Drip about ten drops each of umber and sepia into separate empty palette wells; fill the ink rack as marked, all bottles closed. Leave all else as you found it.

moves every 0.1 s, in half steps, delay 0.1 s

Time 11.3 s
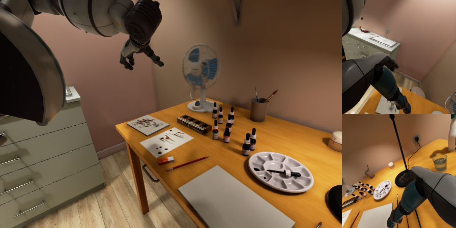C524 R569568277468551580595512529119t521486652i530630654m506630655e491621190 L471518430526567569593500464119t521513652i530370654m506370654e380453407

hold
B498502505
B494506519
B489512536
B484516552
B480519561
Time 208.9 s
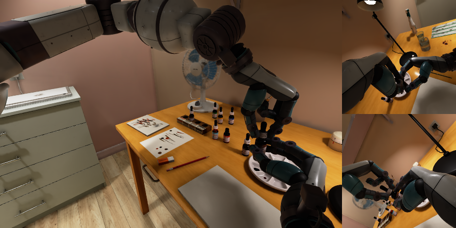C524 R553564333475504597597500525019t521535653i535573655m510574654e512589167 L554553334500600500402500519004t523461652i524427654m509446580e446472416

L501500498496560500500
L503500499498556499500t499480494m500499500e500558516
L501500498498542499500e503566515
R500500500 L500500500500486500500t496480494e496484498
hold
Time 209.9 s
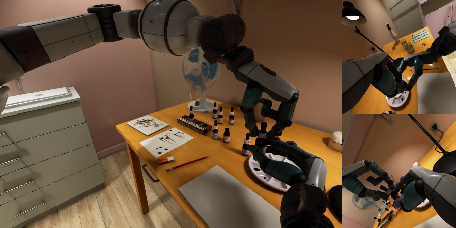C524 R553564333475504597597501525019t521535654i534573655m510574654e511589167 L554554334501600500413501549005t525461653i524427654m509444579e444478420

R501500494t500499500i500501500m500501500 L499498497500492500500
R505502487502500501500 L501500498500488500500t497480493i504523491
R509506475t500500499i500501500m500502500 L500500500500484500500
R514508466504500500500i500501500 L498500504500480500500
R515508460t500498500i500505500m500505500 L497500510500474500500e496478495
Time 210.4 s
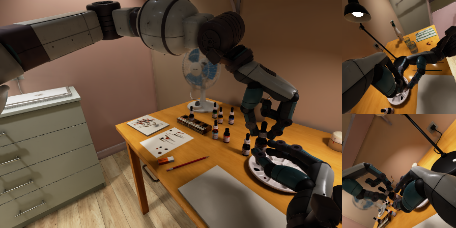C524 R555565329475503597597500525022t521532654i534574655m510575654e510588164 L554553334501600500408501539005t519462652i524428654m509444579e444476419

R515508460504500500500t500496500i500509500m500508500 L496502520502470501500
R511506467t500494500i500511500m500511500 L491504543504470500500t505479494i504522492
R509506480502500501500t500492500i499512500m499511501 L483510566507472499500
R504502493t500495500m499508500 L477512585512478499500e455496521
Rt500498500 L476512596514484499500e451492519
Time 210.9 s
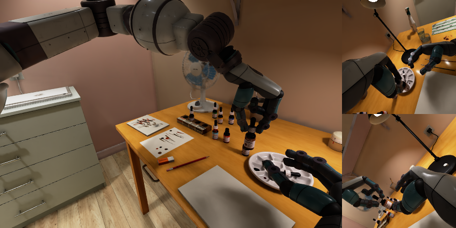C524 R558566321475500597597500525043t521525653i534588655m509588654e507584157 L551555345501600503401500514005t519462652i525428655m509444579e439473420

Ri500502500m500502500 L474514602516490500500e445498522
L474514607516492500500e442504523
L472518615518492501500e443506521
L472516619518492501500e441506521
L471516621518492501500t505478493i503521491e442508519
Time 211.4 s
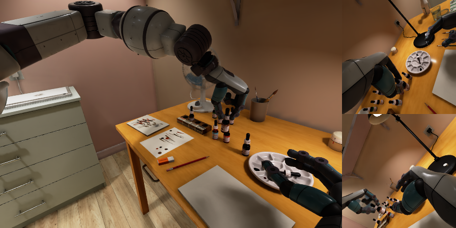C524 R558566321475500597597500525047t521525653i534591655m509591655e506584157 L544559375501598518400500504005t519462652i525428655m509444579e424474426

L472518619518492501500e446508516
L472518615518492501500e449512515
L474518611518492501500e455510512
L474518607518492501500e457520513
L477518601515494501500e456544517
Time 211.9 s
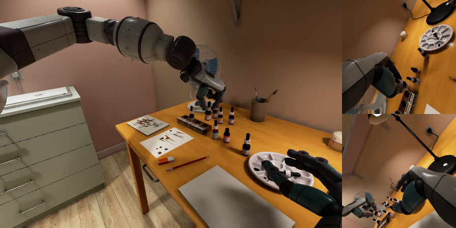C524 R558566321475500597597500525047t521525653i534591655m509591655e506583157 L536563407499594533400500497005t520462653i525429654m509444579e409476431

L477528592513494500500
L482538579513494500500
L489544551t505478493
L495542527506498501500
L497532510
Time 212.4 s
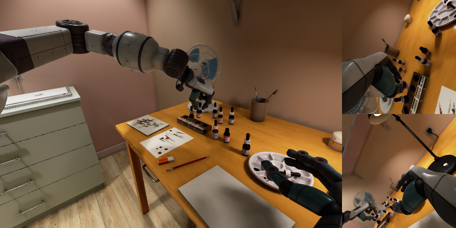C524 R558566321475501597597500525047t521525653i534591655m509591655e506583157 L532572428496591542400499493005t521462653i525429654m509444579e401486434

L499522502e504502500
L500510500e503496499
hold
hold
hold
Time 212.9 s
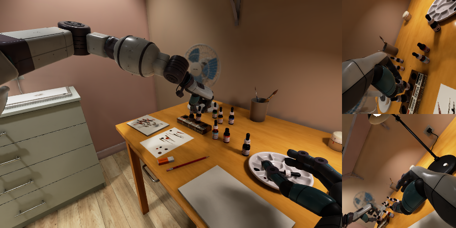C524 R558566321475500597597500525047t521525653i534591655m509591655e506584157 L531576428496590543400499492006t522462653i525429654m509444579e402488434

L499504497506500501500t504479494i503519493
L498510495511500501500t503481495i502517494
L499516493511500501500t503483495i502515494
L501516494511500501500t503485496i502515495
L499514493i502514495
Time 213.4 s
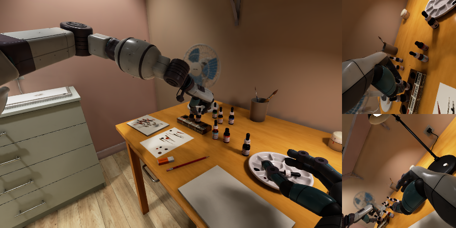C524 R558566321475500597597500525047t521525653i534591655m509591655e506584157 L531579428495587549400499492006t523462653i524428655m509444579e404489434

L499512493t502486496
L501506498491500500500t501487496i502514495
L501500507480500498500
L498498517471498498500
L497498523468500496500t500487497i502513496e471498503
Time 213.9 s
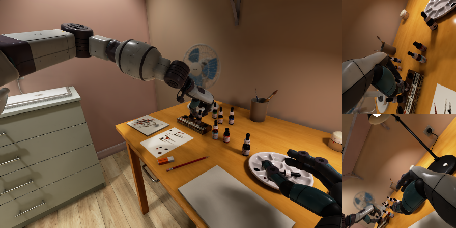C524 R558566321475500597597500525047t521525653i534591655m509591655e506584157 L531581427495591542400499492006t524462653i524428655m509444579e404490434

L498498524466500495500
L498498524468500496500
L498506524471500498500
L501508523474500497500
L499510518479500498500
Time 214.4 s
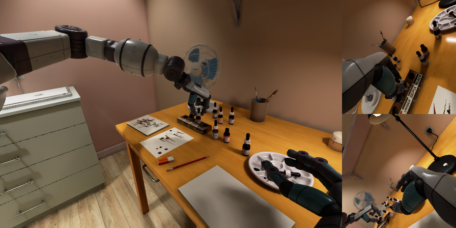C524 R558566321475500597597500525047t521525653i534591655m509591655e506583157 L531582432497599515400498492006t523462653i524427655m509444579e397491435

L498506512486500497500
L499502506
L499500502498500499500
hold
hold
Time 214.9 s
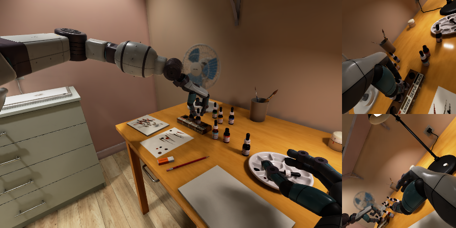C524 R558566321475500597597500525047t521525653i534591655m509591655e506583157 L530583434499600506400499492006t523462653i524427655m509444579e395493436

L500500500500496500500t500491498i502510497
L500500500500492500500t500497499i501503499
L502500501500494500500t500501500i500499500
hold
L500500500t500501500i499499500
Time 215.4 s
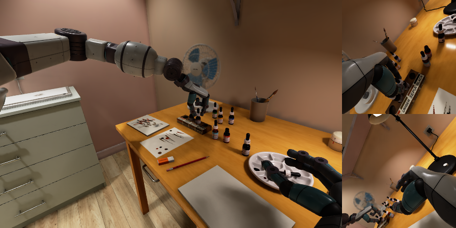C524 R558566321475500597597500525047t521525653i534591655m509591655e506583157 L531583434499600506401499489008t522463653i524426655m509444579e396493436

hold
L500494500t500503500i499497500
Re500502500 L500486500t500507500i499491499m500501503e501488498
L501476498t500507500i499490499m500501504
L504468493497498501500t499500500i500497500m500501509
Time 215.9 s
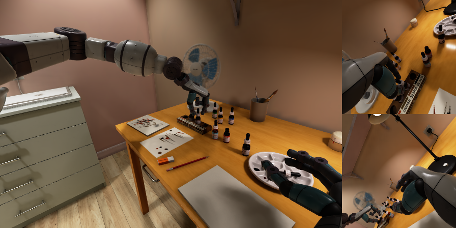C524 R558567321475500597597500525047t521525653i534591655m509591655e506583157 L531581435499600506401499489015t522468653i523420655m509445580e395492436

L510466481493496501500t499500500i500498500m500500505
L523468465488494498500t499501500i499498500m500500503
L539476441480488496500t500502500m500500503e529496497
L549488422472484494500t500501500e536498497
L558496409466482491500t500499500e543502496
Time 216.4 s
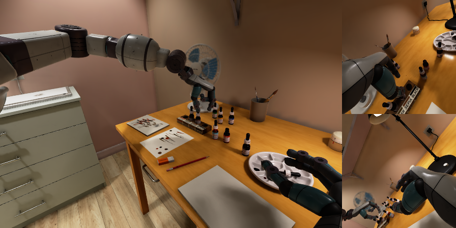C524 R558566321475500597597500525047t521525653i534591655m509591655e506583157 L537573424501600494402499481020t521470653i522415655m509445588e398490435

L561500403463480489500m500500503e548512496
L561502403463480489500e548518496
L556504410467482489500i500501500m500500503e544520494
Re500500500 L548502419472484489500e537520495
L541502433476486489500e530518496
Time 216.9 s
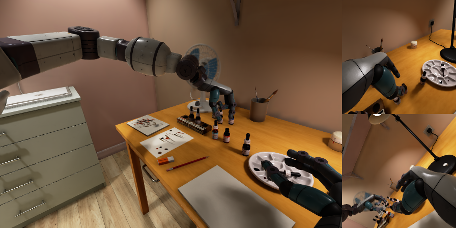C524 R558566321475500597597500525047t521525653i534591655m509591655e506584157 L553573398513592464406500465019t522469653i522414655m509446592e411493434

Re504496497 L528504452481490492500
L519502469488494493500
L508506486
hold
L500498500500500500500
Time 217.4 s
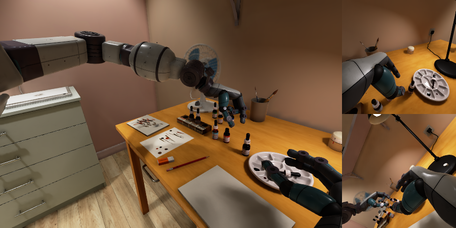C524 R558566321475500597597500525047t521525653i534591655m509591655e507583156 L559573387521587454409500459019t522469653i523415655m509446592e416497433

hold
L500502500
L504508493e508494498
L507516483
L511524472
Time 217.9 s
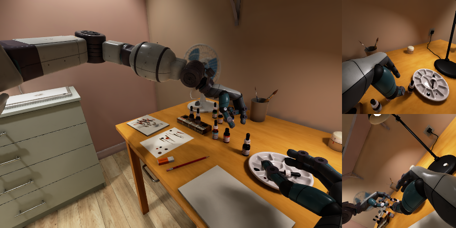C524 R558566321475500597597500525047t521525653i534591655m509591655e507583156 L560574386521587454409500459019t522469653i523415655m509446592e417497433

L515536463
L518538462
L515538465
L512530473
L508524481t500498500i500501500
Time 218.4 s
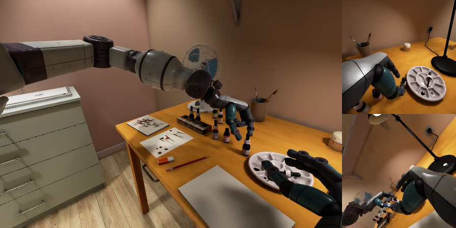C524 R558566321475500597597500525047t521525653i534591655m509591655e507583156 L564583377520587454409500459019t522469653i523415655m509446592e424502431

L505516491t500495500i501504500
L501512494
L502506496t500496500i501504500
Lt500496500i500504500e503494499
Lt500496500i500504500
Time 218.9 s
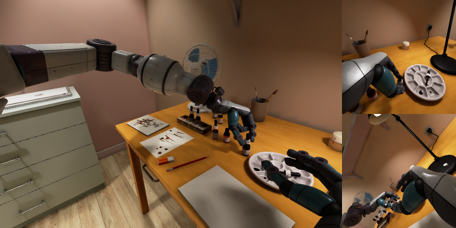C524 R558566321475500597597500525047t521525653i534591655m509591655e507583156 L565587375520587454409500459011t522464653i524419655m509446592e426506431

Lt500496500i500504500
Lt499496500i500504500
Lt499496500i500504500
Lt500498499i500502499
Lt501494498i501506498m500500498
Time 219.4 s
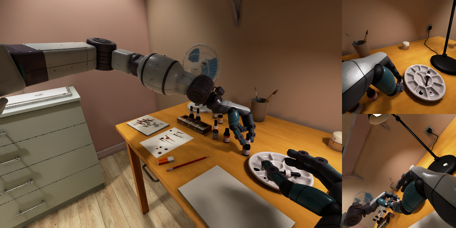C524 R558566321475500597597500525047t521525653i534591655m509591655e507583156 L565586375521587454409500459005t521460654i523423655m509446592e427505431

L500498500t501490497i501510497m500501496
L500490500t501489497
L499480502i501510497m500500496
L496464507502502501500t502489497i502511497m500500496
L489448517505504503500m500500496
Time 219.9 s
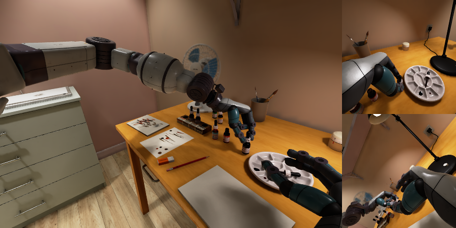C524 R558566321475500597597500525047t521525653i534591655m509591655e507583156 L565584375520587454409500459004t521459653i524424655m509446588e426504431

L479434534510508503500m500500496e476442503
L468430551515512506500e463436505
Re502500501 L458428568519516506500m500500496e454440505
L452432581523520508500e447450505
L449430586525520509500
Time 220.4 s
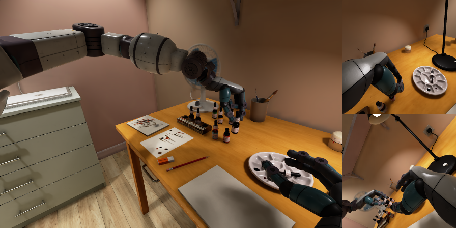C524 R558566321475500597597500525047t521525653i534591655m509591655e507583156 L557567389513593465405501468004t522459653i524424655m509446582e418490432

L446434587527520510500m500499498
L446436587527522508500e445478505
L450440584527520505500e449476502
L457462572522516505500e458488502
L466488559518514505500e471500503
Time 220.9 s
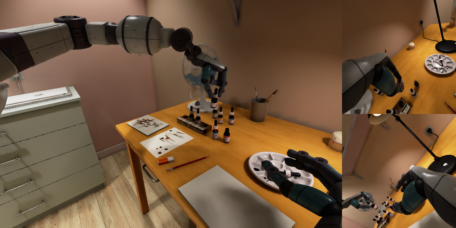C524 R558566321475500597597500525047t521525653i534591655m509591655e507583156 L542550412503599487401501486004t522459653i524424655m509445579e403482433

L478524540512510504500e485508503
L488554523508504502500e491516504
L495576509e504526505
L499586502e509530505
L500582500e512530504
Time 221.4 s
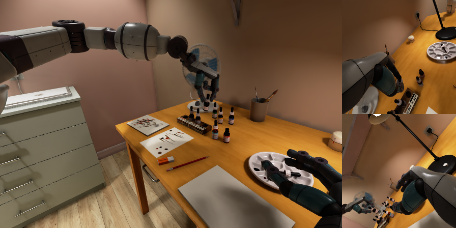C524 R558567321475500597597500525047t521525653i534591655m509591655e507583156 L538561420500600494400499492004t522459653i524424655m509445579e399486434

L500570500e510524503
L500552500e508518502
L500532500e506512501
L498516499e502508501
Le500502500
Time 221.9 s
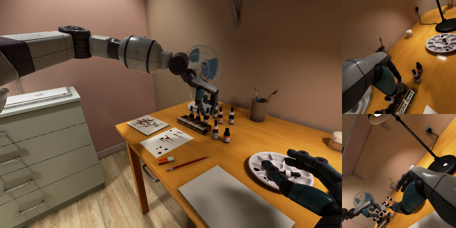C524 R558567321475500597597500525047t521525653i534591655m509591655e507583156 L538576420500600494400499492004t522459653i524424655m509445579e401491435

L500498500
hold
hold
hold
hold
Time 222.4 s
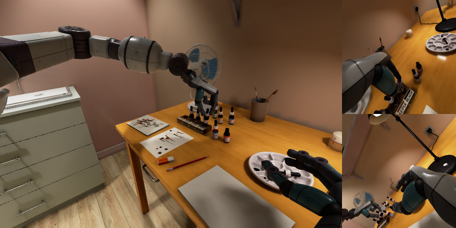C524 R558566321475500597597500525047t521525653i534591655m509591655e507583156 L538576420500600494400500492004t522459653i524424655m509445579e401492435

hold
hold
L498504499
L497510496503502499500t503487496i501512496m500499499
L496516495
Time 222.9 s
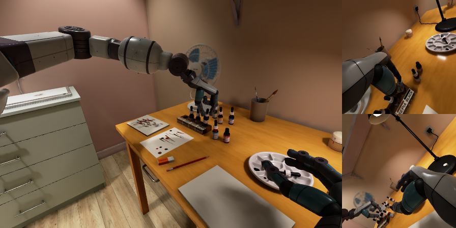C524 R558566321475500597597500525047t521525653i534591655m509591655e507583156 L538577420500600495400500492004t522459653i524424655m509445579e401492435

L497516496
L498514495i502513496
L500510491498500499500
L501506498491500500500
L500502509480500498500
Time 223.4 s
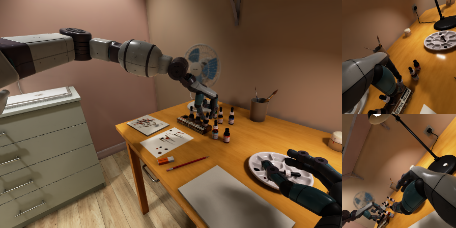C524 R558566321475500597597500525047t521525653i534591655m509591655e507583156 L537581418501600494400500493004t523459653i524424655m509444578e401493435

L498502520471500498500
L498504524467500498500e489532503
L497504526468500496500e494540503
L497506526468500496500e494550503
L496512525470500497500e495550502
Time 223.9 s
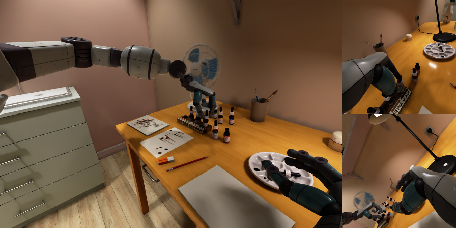C524 R558567321475501597597500525047t521525653i534591655m509591655e507583156 L537581423502595469400500493004t523459653i524424655m509444578e399501436

L499510522475498496500
L500508516481498497500
L499510511487500500500
hold
hold
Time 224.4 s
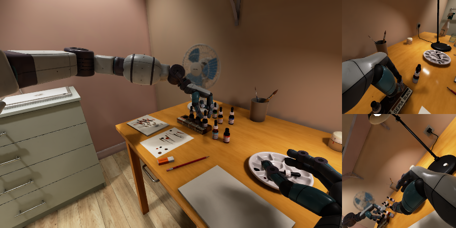C524 R558566321475500597597500525047t521525653i534591655m509591655e507583156 L537584426504587451400500492004t523459653i524424655m509444578e398511436

hold
hold
L499500502500496500500t501490497i502510497
L499500502498492499500t500497499i500503499
L498500499t500501500i500499500
